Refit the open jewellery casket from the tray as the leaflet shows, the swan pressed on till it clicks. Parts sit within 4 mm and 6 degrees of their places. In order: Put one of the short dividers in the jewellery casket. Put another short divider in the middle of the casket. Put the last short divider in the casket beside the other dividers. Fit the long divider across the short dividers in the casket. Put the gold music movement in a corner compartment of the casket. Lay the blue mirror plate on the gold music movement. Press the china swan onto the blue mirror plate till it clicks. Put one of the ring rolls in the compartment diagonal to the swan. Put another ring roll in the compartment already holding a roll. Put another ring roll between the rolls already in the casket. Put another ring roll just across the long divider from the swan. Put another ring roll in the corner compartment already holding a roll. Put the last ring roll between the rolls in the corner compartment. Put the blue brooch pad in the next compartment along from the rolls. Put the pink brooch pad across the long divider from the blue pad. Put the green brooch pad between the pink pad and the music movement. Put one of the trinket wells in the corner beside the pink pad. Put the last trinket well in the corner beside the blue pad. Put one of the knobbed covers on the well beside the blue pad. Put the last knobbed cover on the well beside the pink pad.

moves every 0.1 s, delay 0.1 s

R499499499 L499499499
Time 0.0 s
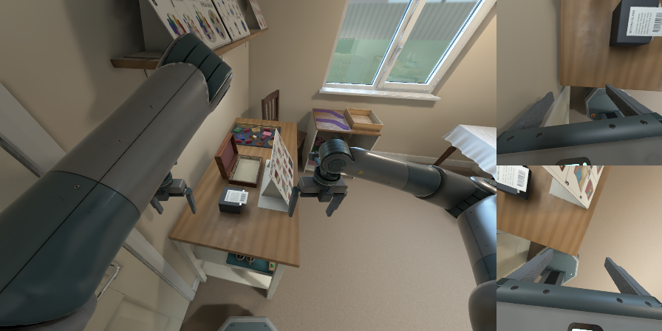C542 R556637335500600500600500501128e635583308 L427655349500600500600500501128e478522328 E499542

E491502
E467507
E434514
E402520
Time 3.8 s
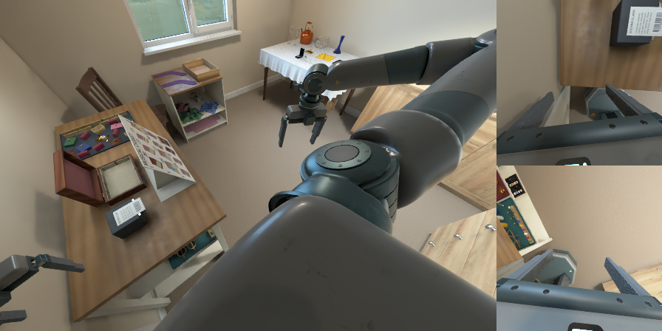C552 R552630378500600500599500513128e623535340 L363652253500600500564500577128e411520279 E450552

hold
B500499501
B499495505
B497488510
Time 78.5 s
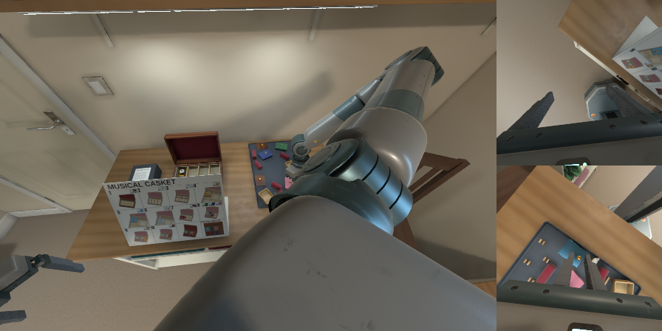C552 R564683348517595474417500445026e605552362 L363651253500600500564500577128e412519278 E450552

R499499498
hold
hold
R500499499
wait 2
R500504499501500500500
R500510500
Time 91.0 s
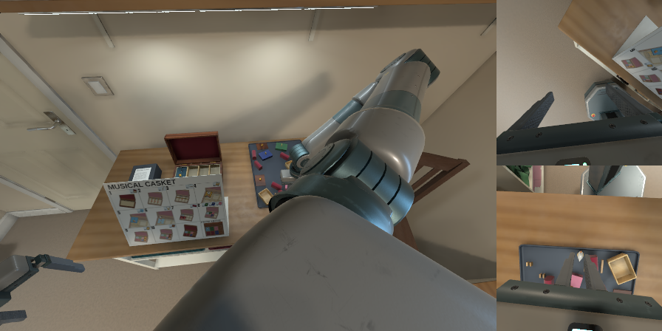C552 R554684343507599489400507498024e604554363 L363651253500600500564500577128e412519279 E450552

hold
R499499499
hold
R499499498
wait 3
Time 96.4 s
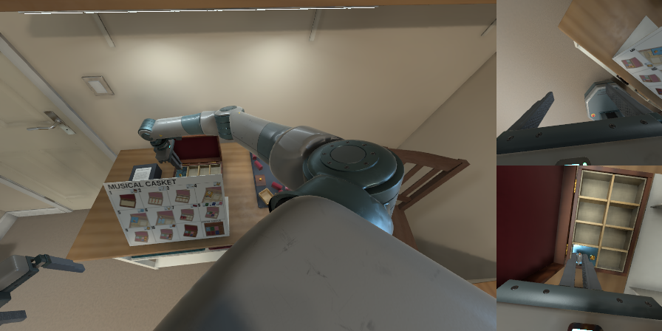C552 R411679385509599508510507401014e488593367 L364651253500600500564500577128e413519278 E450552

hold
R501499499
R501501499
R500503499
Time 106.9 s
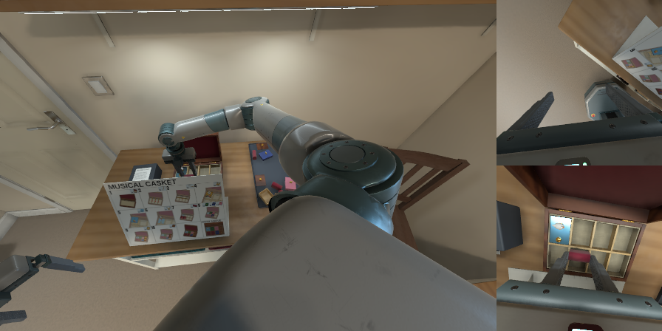C552 R427678369501600498600499510052e509591377 L364651253500600500564500577128e413519278 E450552

R500504498
R501505498
R501505499
R501505499
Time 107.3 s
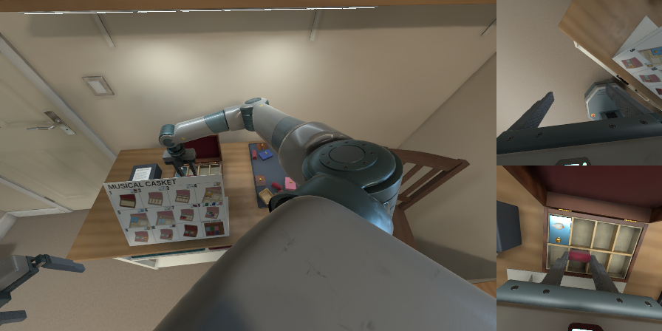C552 R427680369501600498600499510052e509592377 L364651253500600500564500577128e413519278 E450552

R500505499
R500505499
R500505499
R500505499
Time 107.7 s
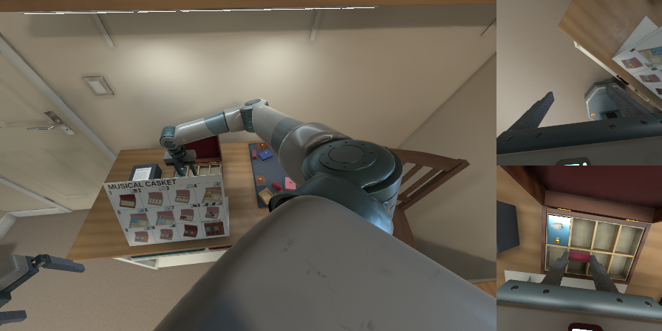C552 R427682369501600498600499510052e509593376 L364651253500600500564500577128e413519278 E450552

R500505499
R500505499
R500505500
R500505500
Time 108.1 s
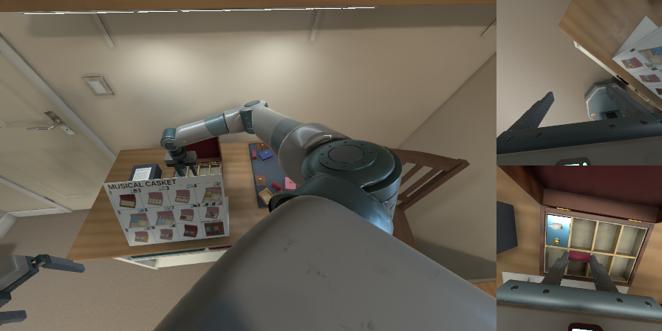C552 R427684369501600498600499510052e508594376 L364651253500600500564500577128e413519278 E450552

R500504499
hold
hold
R501499499
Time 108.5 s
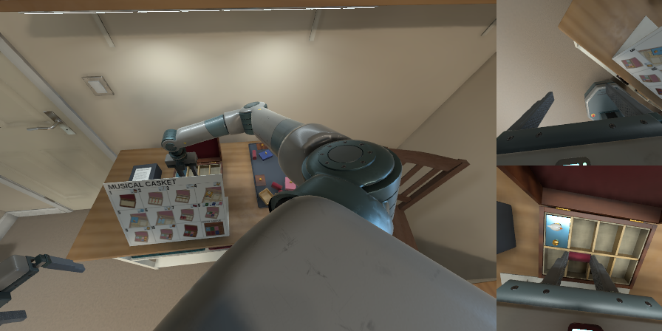C552 R427686370501600498600499510052e508595375 L364651253500600500564500577128e413519278 E450552

hold
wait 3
R500500498502500501500
R500501498
R500501498502499501500
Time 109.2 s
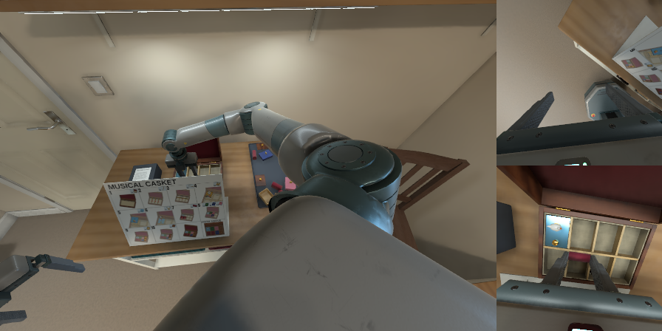C552 R427686370501600499600499510052e508595375 L364651253500600500564500577128e413519278 E450552

hold
hold
hold
R500498498500500500510
R501498498500500500506
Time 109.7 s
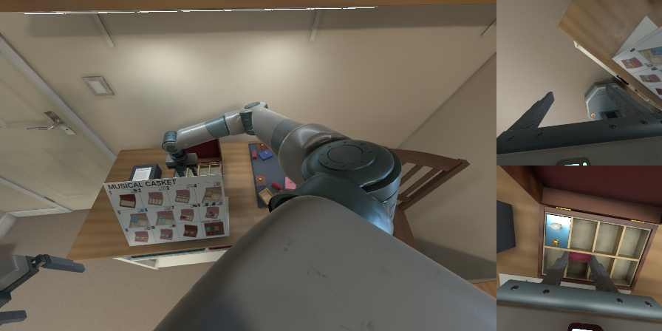C552 R427686370500600500599500511052e509595375 L364651253500600500564500577128e413519278 E450552

hold
R500499499
R501494499501502500500
R502485499501505500500
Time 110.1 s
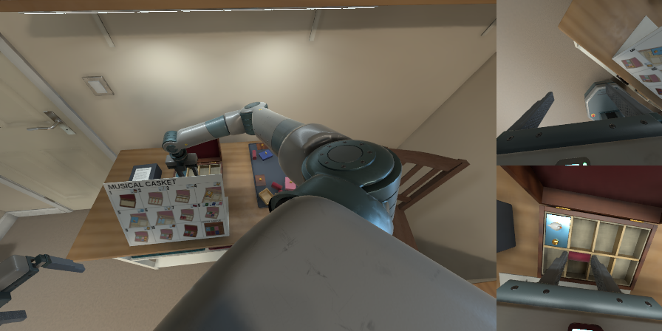C552 R427686369500600500599500510058e509595375 L364651253500600500564500577128e413519278 E450552

R516480502500512500500
R539481505500521500500
R562487509500529500500
R577492511500533500500
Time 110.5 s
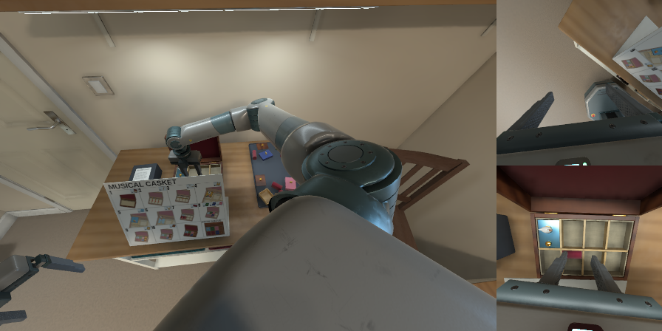C552 R438680371500600501599500489058e521592379 L364651253500600500564500577128e413519278 E450552

R582496514499535500500
R583498518499537500500
R581499524499538500500
R578499531500538499500
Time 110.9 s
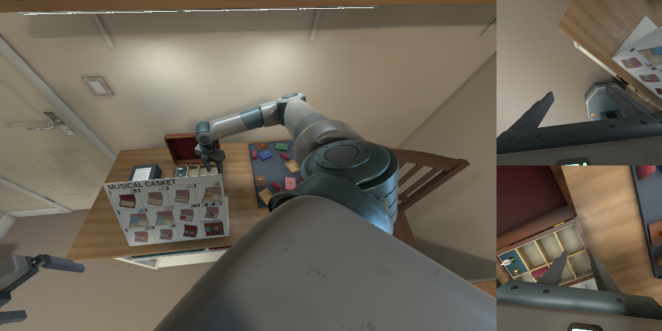C552 R462680376499600500588501453058e541590381 L364651253500600500564500577128e412519278 E450552

R574499540500538499500
R569499548500539499500
R565499554500538500500
R561498559500537500500e535481494
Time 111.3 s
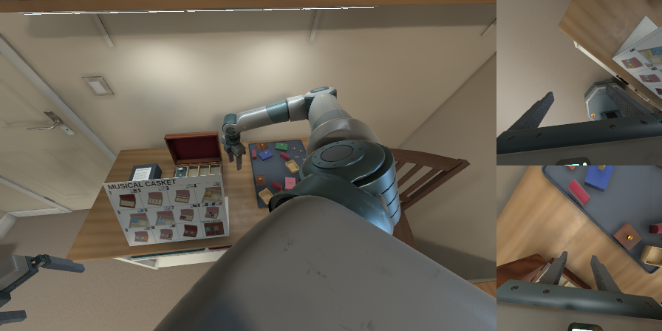C552 R489680393500600500553500415058e568582379 L364651253500600500564500577128e412519278 E450552

R556500559500534500500e526484495
R550502556500532500500e518488496
R539506544501527500500
R525509528501521500500
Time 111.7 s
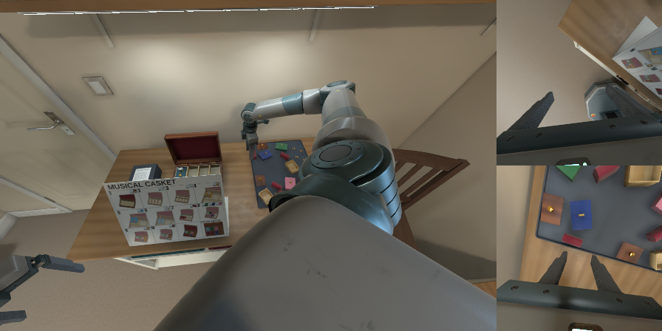C552 R505681411500600499521499402058e575578378 L364651253500600500564500577128e412519278 E450552

R513509513501514500500
hold
hold
hold
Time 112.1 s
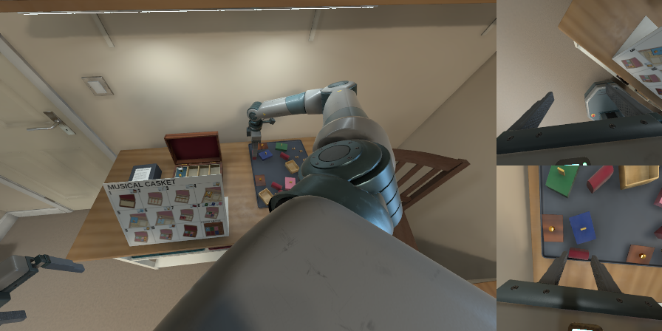C552 R510683416500600499505500400058e576578377 L364651253500600500564500577128e412519278 E450552

hold
R500504499
R500509500501500499500
R499511499
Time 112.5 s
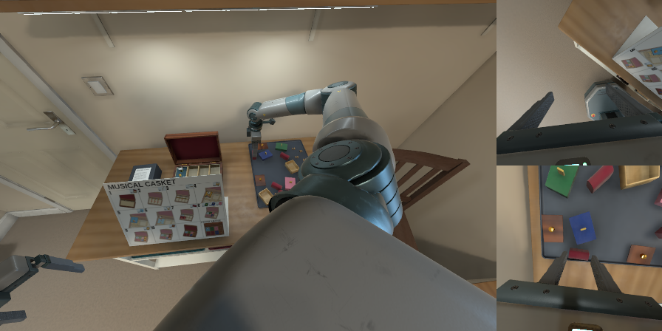C552 R510684416500600500505500400058e576578377 L364651253500600500564500577128e412519278 E450552

R499509499
hold
R500502499
hold
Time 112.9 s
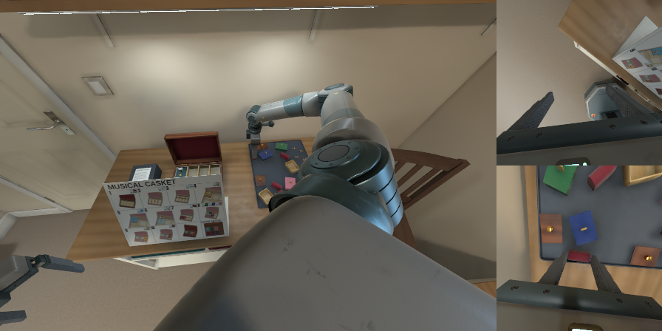C552 R510688416501600500505500400058e574580377 L364651253500600500564500577128e412519278 E450552

hold
hold
R500498499500500500482
hold
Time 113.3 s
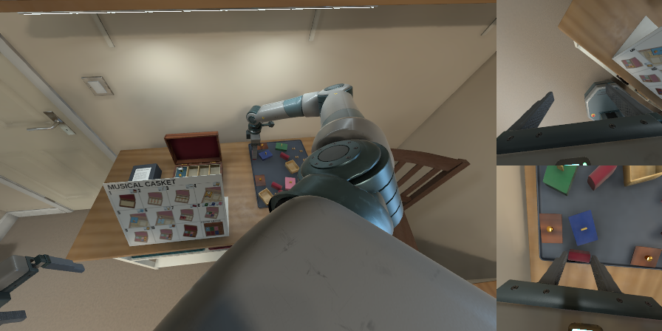C552 R510688417500600500505500400056e574580377 L364651253500600500564500577128e412519278 E450552

hold
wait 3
R501488499
R499478497500501500500
R491468492500510500500
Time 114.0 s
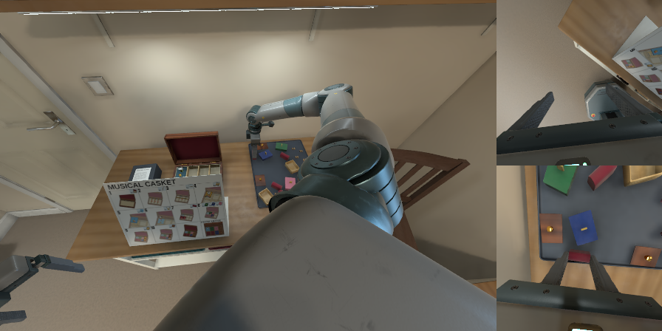C552 R510687416501600500505500400052e574580377 L364651253500600500564500577128e412519278 E450552

R479465483500519500500
R462472472500526500500
R448482462500529500500
R438492454499530500500
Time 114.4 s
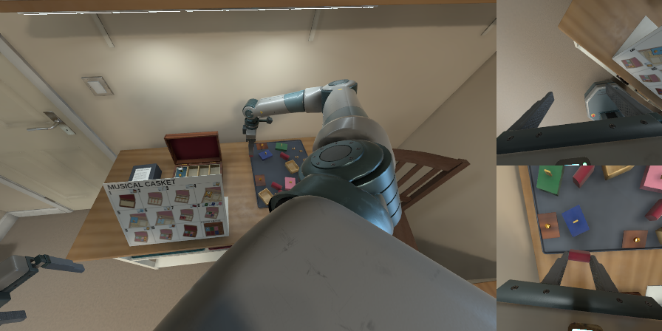C552 R504677412500600501487501401052e575577378 L363651253500600500564500577128e412519278 E450552

R435496452499532500500
R434497451500532500500e451522507
R434497451500533500500e447521506
R434497451500532500500
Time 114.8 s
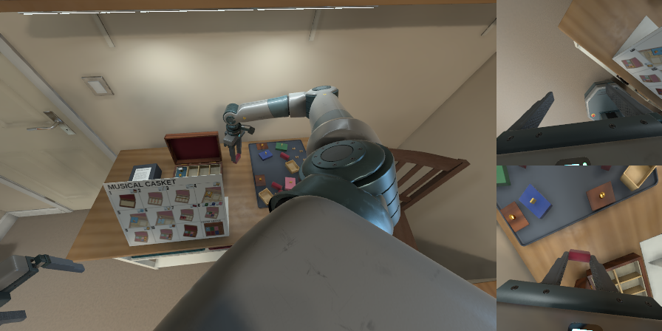C552 R482675397501600500452500412052e562584380 L364651253500600500564500577128e412519278 E450552

R434498451500532500500
R434498451500533500500
R434498451500533501500
R434498451500532501500
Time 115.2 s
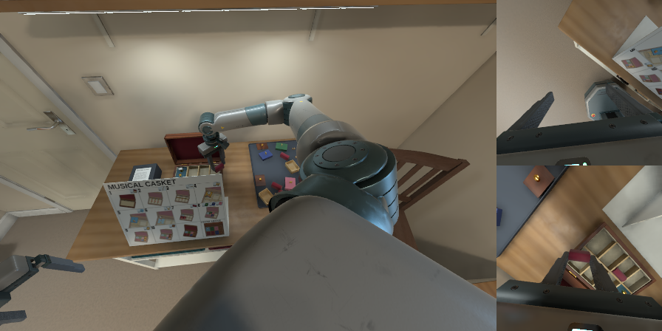C552 R460675381501600499423500437052e543591381 L364651253500600500564500577128e412519278 E450552

R435498452500530501500
R440501455500528500500
R448504461501526500500
R464508472501521500500
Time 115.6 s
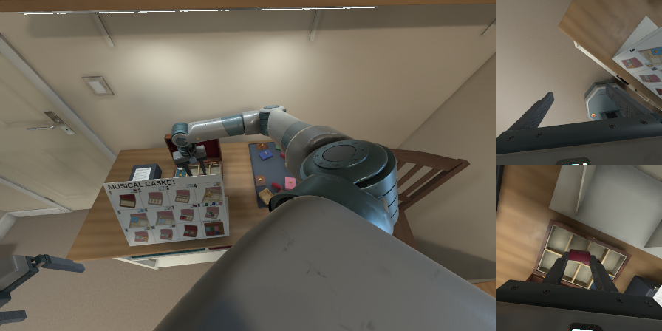C552 R438675365500600499405500468052e522600376 L364651253500600500564500577128e413519278 E450552

R480510484501516500500
R493508493500509501500
hold
hold
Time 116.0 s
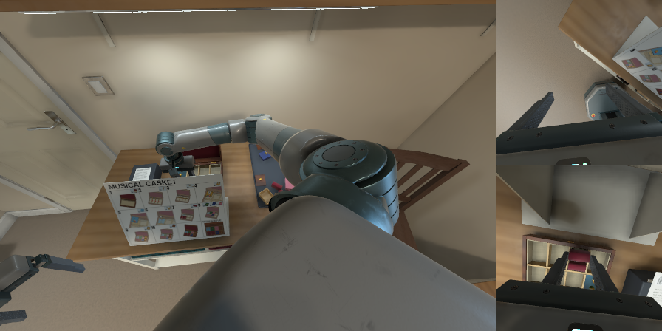C552 R428678358501600500401501489052e512604372 L364651253500600500564500577128e413519279 E450552

R500499499500500500500
hold
hold
hold
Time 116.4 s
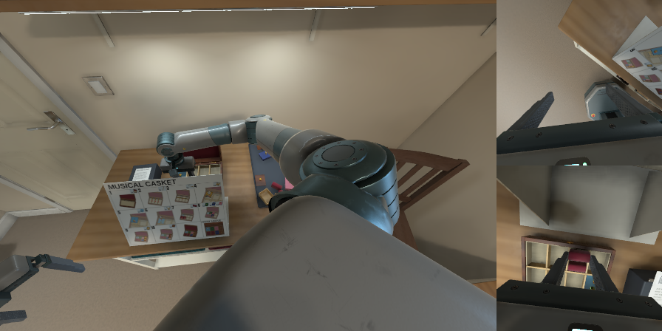C552 R428678358500600499400500490052e512605372 L364651253500600500564500577128e413519278 E450552

R500499500500501499500
hold
R500500500
R500502500
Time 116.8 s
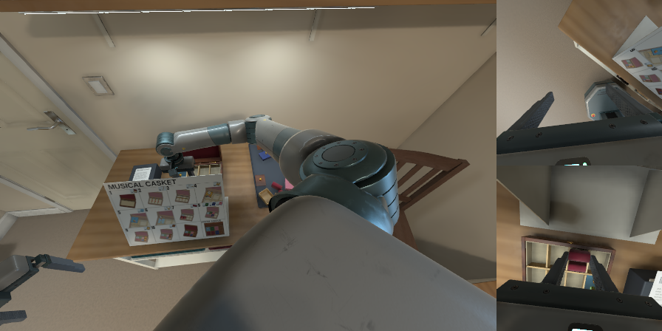C552 R428678358501600499400501491052e511605372 L364651253500600500564500577128e413519278 E450552

R501504499
R501505499
R500505499
R500505499
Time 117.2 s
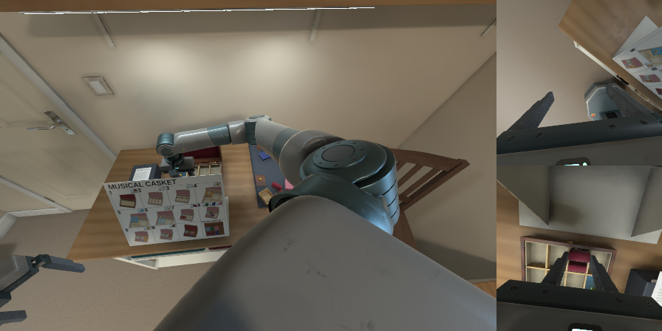C552 R428680358501600499400501491052e511605371 L364651253500600500564500577128e413519279 E450552

R500505498
R501505498
R501505499
R501506499
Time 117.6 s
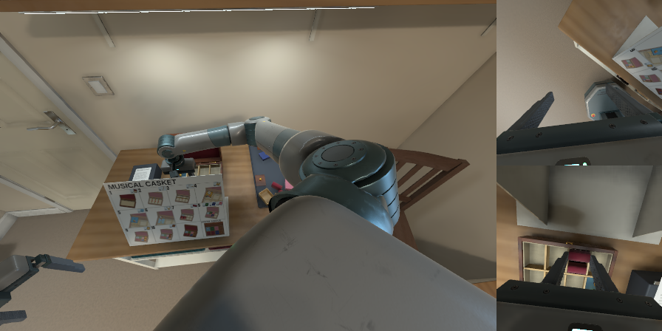C552 R428682358501600499400501491052e511606371 L364651253500600500564500577128e413519278 E450552

R500506498
R500506498
R500505498
R501505498
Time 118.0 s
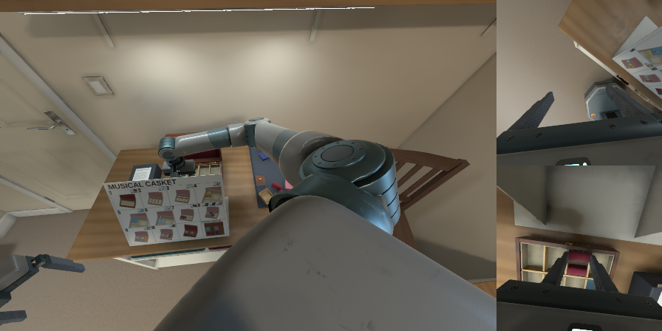C552 R428684358501600499400501491052e511607370 L364651253500600500564500577128e413519278 E450552

R501505498
R500504499
R500502499
hold
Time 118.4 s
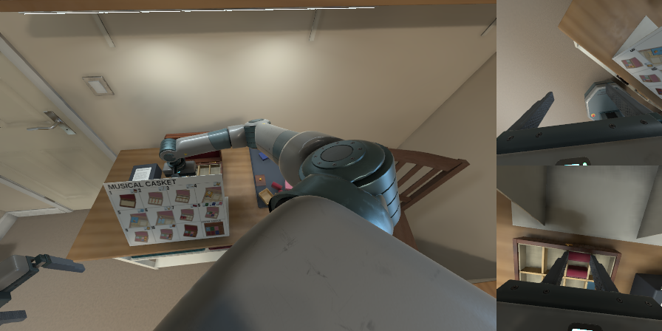C552 R428686358501600499400501491052e511608369 L364651253500600500564500577128e413519278 E450552

hold
hold
R501499499500500500510
R500499499500500500506
hold
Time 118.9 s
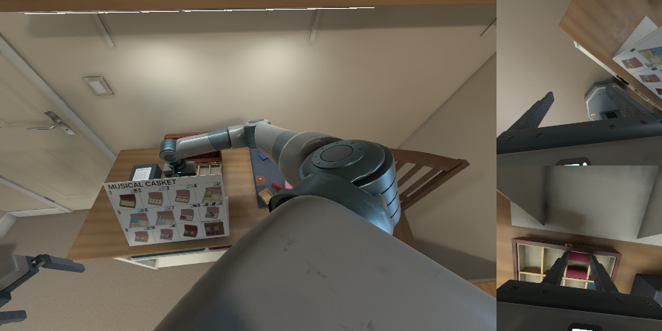C552 R428687358501600499400501491061e511608370 L364651253500600500564500577128e413519279 E450552

hold
R501493499
R503483500501502500500
R516478505501504500500
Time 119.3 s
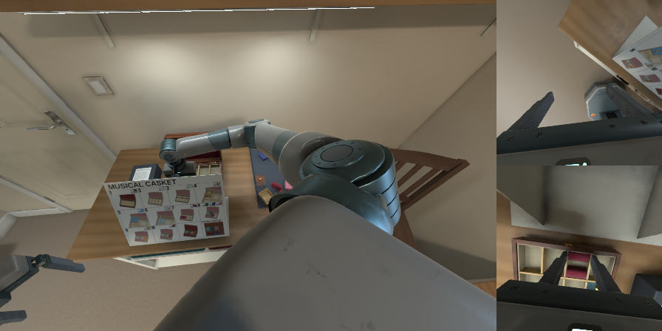C552 R428686358501600499400501491058e511608370 L364651253500600500564500577128e413519279 E450552

R536480514500507500500
R556487523500510500500e554487517
R569493529500512500500e566485517
R574497531500512500500
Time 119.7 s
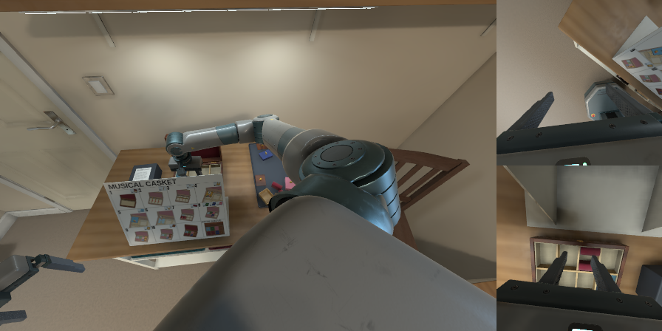C552 R438680362501600500400501498058e522605374 L364651253500600500564500577128e413519279 E450552

R576499531500512500500
R575498531500512500500
R575498531500512500500
R575498531500512499500
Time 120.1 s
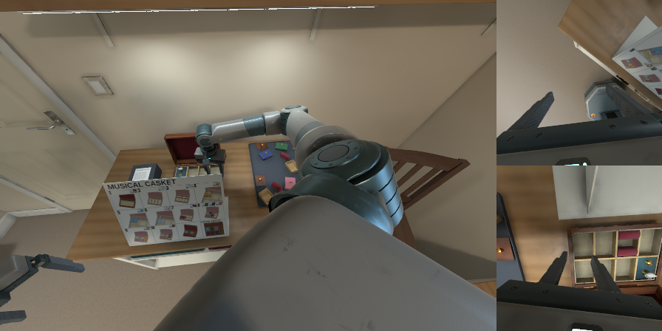C552 R466679375500600500401500514058e553596378 L364651253500600500564500577128e412519278 E450552

R576499532500513499500
R576499532500513500500
R576499532500513500500
R576498531500512500500
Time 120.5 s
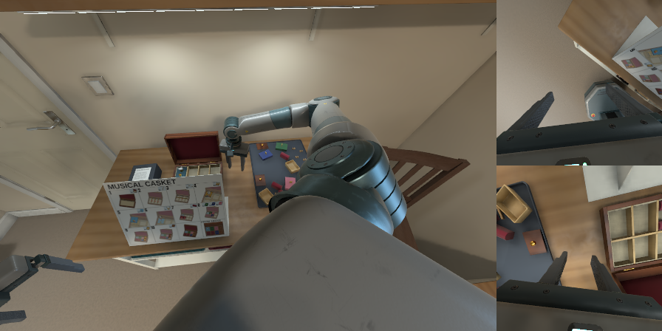C552 R489680385500600500404500527058e570588376 L364651253500600500564500577128e412519278 E450552

R576498531500512500500
R576498532500512500500
R575498532500513500500
R575498532500513500500
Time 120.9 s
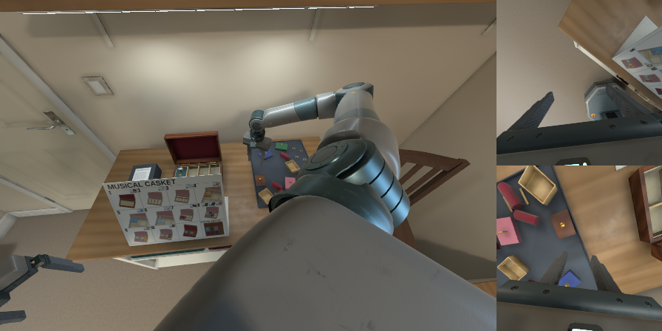C552 R518680397500600499410500543058e591572371 L363651253500600500564500577128e412519278 E450552

R575498532501512500500
R573499531501511500500
R567501528501510500500
R554505522500509499500
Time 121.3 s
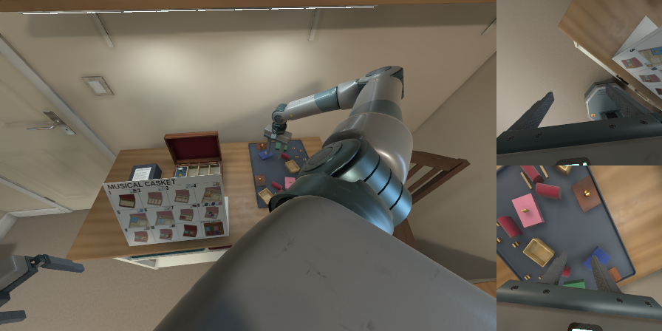C552 R543680409499600500417500555058e599561367 L363651253500600500564500577128e412519278 E450552

R537510514500508499500
R520510508
R509507502501503500500
R503502500
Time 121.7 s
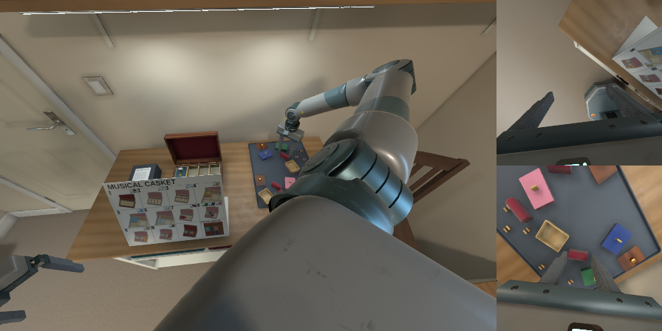C552 R555683414500600499421500562058e600560366 L363651253500600500564500577128e412519278 E450552

hold
hold
hold
R500504499500500499500
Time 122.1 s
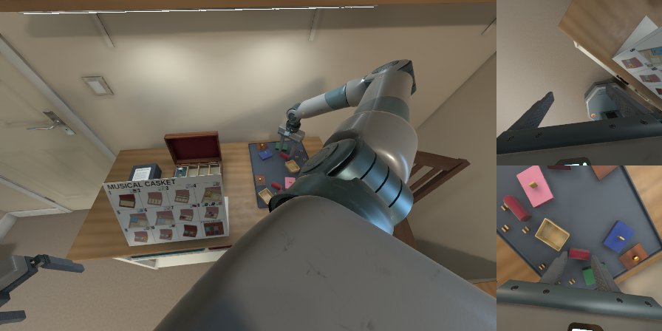C552 R556683414500600500422500563058e600560366 L363651253500600500564500577128e412519278 E450552

R500508499
R500510499
R501508499
R501505499
